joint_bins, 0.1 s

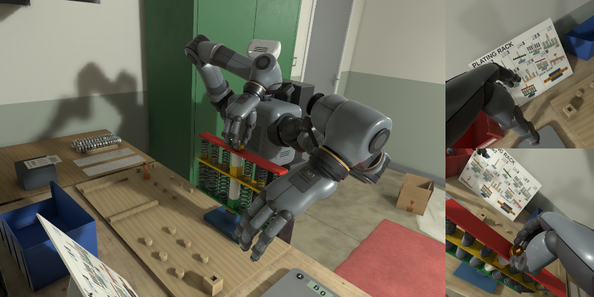R joints 140 22 -80 98 101 -82 101, 376 240 1197, 0 0 -100, 100 10 0, 22, tips 17 27 123, 25 66 124, 6 66 124, -14 42 56. L joints 36 88 -2 78 98 -85 6, 560 535 1173, 0 -26 -97, -100 1 0, 96, tips 17 13 122, 29 -106 123, 6 -107 125, -18 -107 121. Torso joints 618. Camera 898 809 1486, -59 -72 -38, -79 61 6

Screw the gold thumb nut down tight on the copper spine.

117 138 132 137 121 146 96 62 128 128 128 128 129 128 128 129 128 128 128 128 129 128 127 127 128 128 128 255 128 128 128 128 128 128 128 128 128 128 128 128 128
